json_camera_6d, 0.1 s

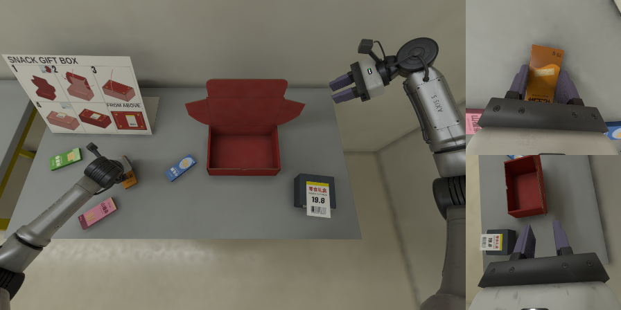R 300 -183 577, -74 25 62, 0 -93 37, 34. L -423 50 764, -23 -1 97, 85 -49 19, 49. Head 0 69. Camera 752, 0 -36 -93
{"right": {"position": [0.300, -0.183, 0.577], "rotation": [-0.669, -0.270, -0.692, -0.002, -0.931, 0.365], "gripper": 0.034}, "left": {"position": [-0.423, 0.050, 0.764], "rotation": [-0.478, -0.870, -0.118, 0.849, -0.492, 0.193], "gripper": 0.049}, "head": [0.001, 1.200]}

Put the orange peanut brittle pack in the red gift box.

{"right": {"position": [0.300, -0.183, 0.577], "rotation": [-0.669, -0.270, -0.692, -0.002, -0.931, 0.365], "gripper": 0.034}, "left": {"position": [-0.417, 0.046, 0.759], "rotation": [-0.463, -0.879, -0.112, 0.860, -0.476, 0.183], "gripper": 0.043}, "head": [-0.001, 1.200]}
